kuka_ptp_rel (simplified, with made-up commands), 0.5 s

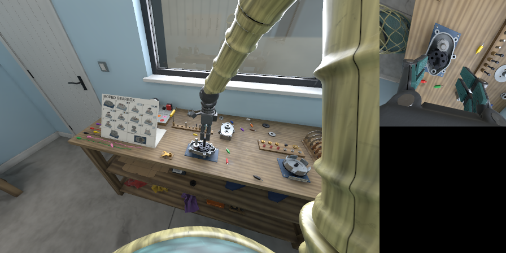R joints 153 -1 6 117 -4 -35 117, 653 -166 153, 2 -1 -100, 95 -30 2, 76. Torso joints 617. Base. Camera 134 -12 618, 78 -10 -62, -13 -99 0

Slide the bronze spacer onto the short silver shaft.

PTP_REL {A1 -8.14, A2 2.55, A3 -0.17, A4 -13.99, A5 -8.26, A6 -4.29, A7 -11.74}
